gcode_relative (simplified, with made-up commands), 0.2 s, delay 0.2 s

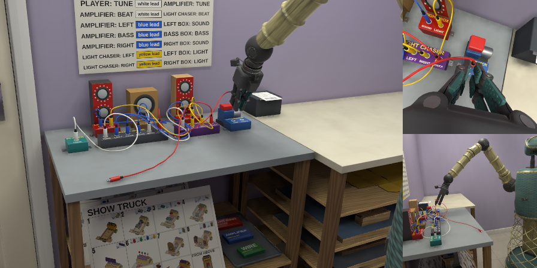R 804 -528 104, 40 -24 -88, -53 -85 -1, 10. Base. Camera 131 739 503, 51 -79 -34, -83 -55 3

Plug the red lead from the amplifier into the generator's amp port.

G91 G1 X-0.5 Y-0.6 Z-12.1 A0.1 B-0.3 C0.0 S5.6
